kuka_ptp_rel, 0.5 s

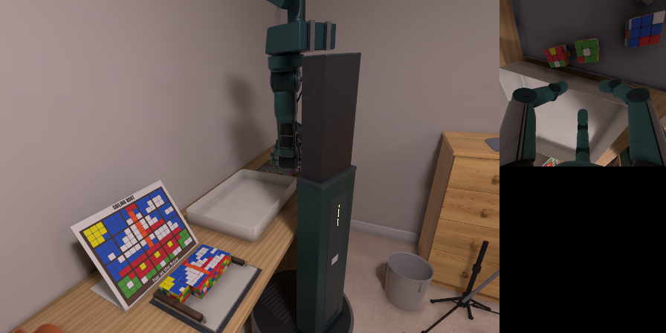R joints 61 2 111 46 -92 133, 332 -219 896, 15 19 -97, -99 0 -15, 56, tips 0 -36 152, 32 19 153, -31 18 152. Torso joints 747. Base. Camera -584 768 1443, 71 -60 -38, -66 -75 -7

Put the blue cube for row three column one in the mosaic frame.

PTP_REL {A1 10.45, A2 7.72, A3 -16.40, A4 0.28, A5 10.94, A6 -2.11}
GRIP(56.7)
